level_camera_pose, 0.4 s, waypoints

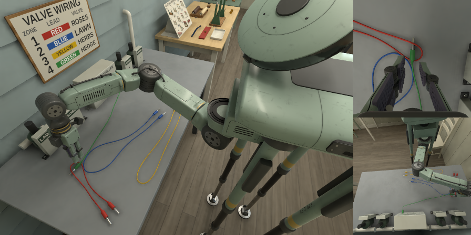R -391 650 402, -4 99 -10, -92 0 38, 28. Base. Camera 726, 2 72 69, 100 -3 0
R402663351496599490408500538028 B500500500

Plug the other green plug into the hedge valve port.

R403675351497600495410500543028
